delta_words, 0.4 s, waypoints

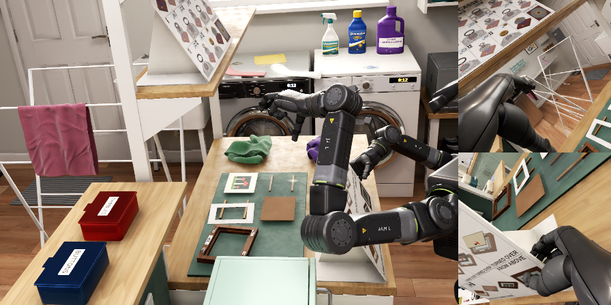R 351 875 1553, -19 15 -97, -83 50 24, 24, tips 15 28 124, 21 66 125, 4 66 125, -12 65 122, -28 67 109. L 85 548 1313, -44 81 39, 61 59 -53, 96, tips 15 12 123, 24 -105 124, 6 -106 125, -10 -40 66, -21 -39 60. Base. Camera 975, -4 43 90, 100 9 0

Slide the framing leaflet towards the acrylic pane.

R right 0 close 10t500505500i500496500m500495500r500492500l500492500 L right 0t500500500i500500500m500500500r500500500l500500500 B500500500
